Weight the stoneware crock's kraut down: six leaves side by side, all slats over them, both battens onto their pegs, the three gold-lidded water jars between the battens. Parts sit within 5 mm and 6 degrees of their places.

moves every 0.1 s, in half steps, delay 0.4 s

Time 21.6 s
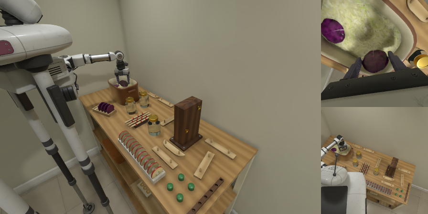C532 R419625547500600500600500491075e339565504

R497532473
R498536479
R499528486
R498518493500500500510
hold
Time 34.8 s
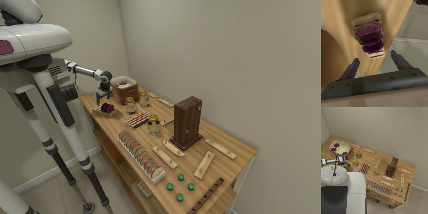C532 R385640502463590522448500414091e320560491

R503542500499500499500
R503558500
R503558500e505540513
R501546499501500499500
R501530499501502499497
R500514500
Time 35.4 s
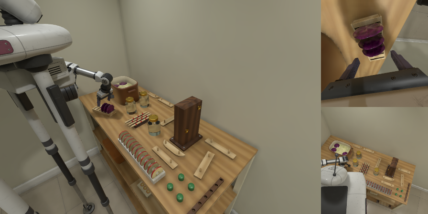C532 R385644502464591522448500414091e321562492

R500508500500500500500
R500502500500500500497
hold
R500500500500500500497
hold
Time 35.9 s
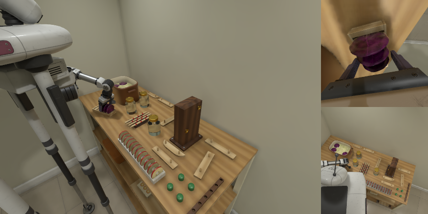C532 R386654502465591522448500415088e322569494

R500500500500500500497
hold
R500500500500500500497
hold
R500500500500500500497
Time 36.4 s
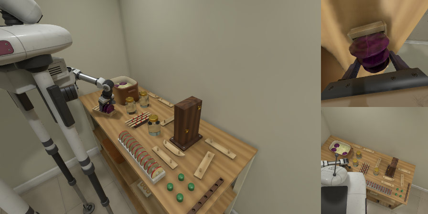C532 R386654502465591522448500415082e322569494

hold
R500496500500500500497
R500478500
R500458500500500500497
R500442500
R500434500
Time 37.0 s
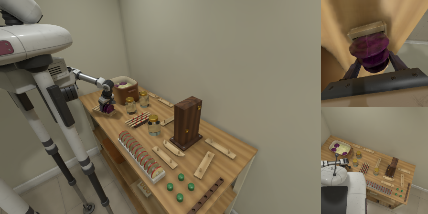C532 R386654502465591522448500415077e322569494

R503418506500496497497e486460479
R508404515498494493500e483460474
R519394536497488486500e483462474
R531392558495482479500e492470482
R542402579493476475500e504486498
